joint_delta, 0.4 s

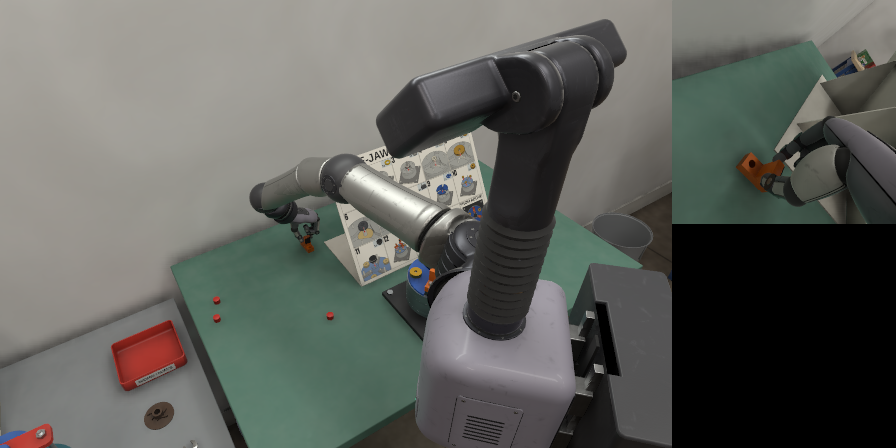R joints 101 33 4 47 -50 -71 128, 475 -497 892, 0 0 -100, -69 -72 0, 6, tips 12 25 104, 13 50 105, 5 37 58, -8 34 52. Torso joints 833. Base. Camera 109 383 1721, 24 -73 -64, -96 -26 -5

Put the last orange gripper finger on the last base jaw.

R546514508532468481506494t501514495i502486495m500500497r500500497
